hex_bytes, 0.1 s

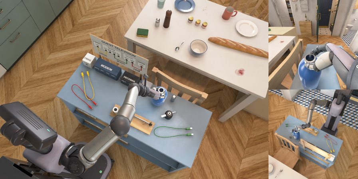R 180 1153 530, 52 65 56, 73 0 -68, 30, tips 11 17 104, 18 59 106, 5 60 104, -8 36 47. Base. Camera 1352, 1 91 42, 100 -1 0

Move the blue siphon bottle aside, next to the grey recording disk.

80B7FC857800800800CFB800800800800800800800800800800800800800800800
